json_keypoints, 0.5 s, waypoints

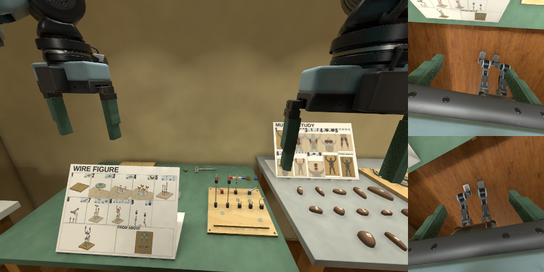R 439 -111 446, -4 -1 -100, -1 -100 1, 110. L 454 309 460, 0 0 -100, 0 -100 0, 110. Base. Head 13 20. Camera 226 21 553, 92 21 -34, 23 -97 0
{"right": {"points": [444.0, -110.2, 565.8, 439.4, -46.1, 445.4, 438.3, -176.1, 446.4]}, "left": {"points": [453.9, 309.3, 579.5, 453.8, 244.2, 459.6, 453.7, 374.2, 459.4]}, "base": [0.0, 0.0, 0.000], "head": [0.228, 0.350]}

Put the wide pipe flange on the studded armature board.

{"right": {"points": [446.2, -216.9, 422.9, 415.4, -151.9, 306.9, 415.6, -281.9, 306.9]}, "left": {"points": [447.4, 318.5, 583.0, 450.9, 253.3, 463.2, 446.5, 383.2, 462.9]}}
